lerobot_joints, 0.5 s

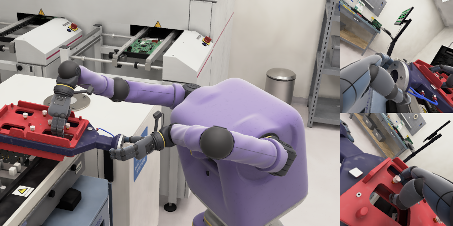R joints 116 17 -57 53 83 -81 -20, 721 -124 1059, 16 1 -99, 59 80 10, 14, tips 18 27 104, 26 57 105, 7 57 105. L joints 136 12 -108 124 -148 97 22, 573 -9 1024, 77 -62 -16, -62 -78 3, 71, tips 17 3 106, 26 -83 107, 7 -83 107. Torso joints 158. Camera 1090 1165 1788, -46 -77 -45, -86 50 3
{"right_j1.pos": 116.0, "right_j2.pos": 17.5, "right_j3.pos": -57.2, "right_j4.pos": 53.1, "right_j5.pos": 82.8, "right_j6.pos": -81.2, "right_j7.pos": -20.5, "right_grip.pos": 17, "right_thumb_x.pos": 17.6, "right_thumb_y.pos": 27.5, "right_thumb_z.pos": 103.7, "right_index_x.pos": 26.3, "right_index_y.pos": 57.0, "right_index_z.pos": 105.4, "right_middle_x.pos": 7.2, "right_middle_y.pos": 57.1, "right_middle_z.pos": 105.4, "left_j1.pos": 136.0, "left_j2.pos": 11.5, "left_j3.pos": -108.4, "left_j4.pos": 123.6, "left_j5.pos": -148.0, "left_j6.pos": 96.8, "left_j7.pos": 22.0, "left_grip.pos": 86, "left_thumb_x.pos": 17.0, "left_thumb_y.pos": 3.4, "left_thumb_z.pos": 105.7, "left_index_x.pos": 26.3, "left_index_y.pos": -82.8, "left_index_z.pos": 106.8, "left_middle_x.pos": 7.2, "left_middle_y.pos": -82.8, "left_middle_z.pos": 106.8, "t1.pos": 158.2}

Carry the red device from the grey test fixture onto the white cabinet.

{"right_j1.pos": 113.4, "right_j2.pos": 33.3, "right_j3.pos": -55.4, "right_j4.pos": 79.3, "right_j5.pos": 80.8, "right_j6.pos": -85.9, "right_j7.pos": 0.2, "right_grip.pos": 0, "right_thumb_x.pos": 19.7, "right_thumb_y.pos": 58.4, "right_thumb_z.pos": 88.7, "right_index_x.pos": 26.3, "right_index_y.pos": 32.0, "right_index_z.pos": 92.4, "right_middle_x.pos": 7.2, "right_middle_y.pos": 43.0, "right_middle_z.pos": 100.4, "left_j1.pos": 137.9, "left_j2.pos": 11.7, "left_j3.pos": -106.0, "left_j4.pos": 127.3, "left_j5.pos": -149.2, "left_j6.pos": 90.7, "left_j7.pos": 19.4, "left_grip.pos": 68, "left_thumb_x.pos": 19.1, "left_thumb_y.pos": -32.6, "left_thumb_z.pos": 105.8, "left_index_x.pos": 26.3, "left_index_y.pos": -51.0, "left_index_z.pos": 102.7, "left_middle_x.pos": 7.2, "left_middle_y.pos": -65.7, "left_middle_z.pos": 105.7, "t1.pos": 159.1}
